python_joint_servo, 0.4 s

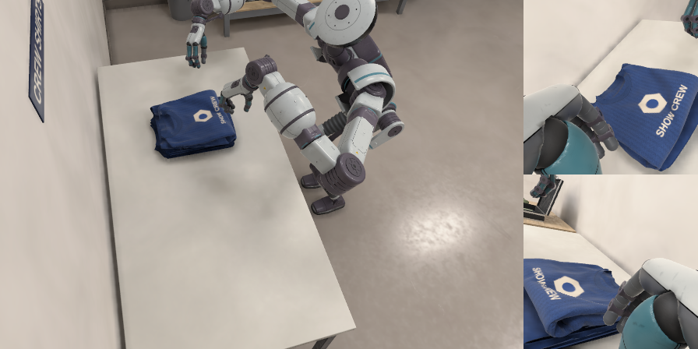R joints 109 75 -67 107 122 -52 -21, 696 -288 175, -2 41 -91, 66 69 29, 36, tips 21 30 153, 30 86 155, 6 86 154. L joints 137 56 -72 119 95 -87 41, 626 156 307, -17 0 -99, -89 43 15, 35, tips 21 -30 153, 30 -86 155, 6 -86 155. Torso joints 293. Base. Camera 935 1270 1509, -21 -54 -82, -96 28 6
right.servo_j([1.911, 1.314, -1.161, 1.874, 2.133, -0.906, -0.369])
right.gripper.move(0.036)
right.move_thumb(0.021, 0.030, 0.153)
right.move_index(0.030, 0.086, 0.155)
right.move_middle(0.006, 0.086, 0.154)
left.servo_j([2.399, 0.980, -1.250, 2.073, 1.654, -1.517, 0.716])
left.gripper.move(0.035)
left.move_thumb(0.021, -0.030, 0.153)
left.move_index(0.030, -0.086, 0.155)
left.move_middle(0.006, -0.086, 0.155)
torso.move(0.293)
base.move(0.000, 0.000, 0.000)

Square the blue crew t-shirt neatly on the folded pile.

right.servo_j([1.715, 1.297, -1.093, 1.773, 2.422, -0.830, -0.790])
right.move_thumb(0.022, 0.030, 0.153)
left.gripper.move(0.036)
